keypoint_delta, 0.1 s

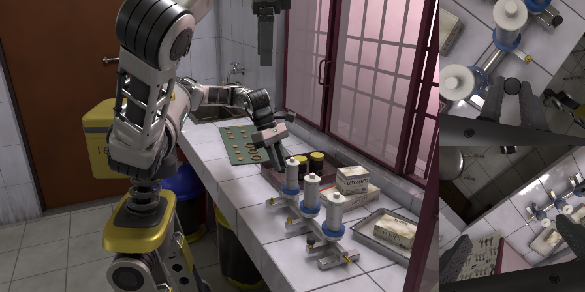R 81 110 689, 0 100 0, 6 0 100, 110. L 166 489 961, 30 90 -31, -72 0 -69, 21. Base. Camera 1506, -1 40 92, 100 4 0

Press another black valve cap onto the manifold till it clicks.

R500500500 L505524459503500502489500484 B500500500
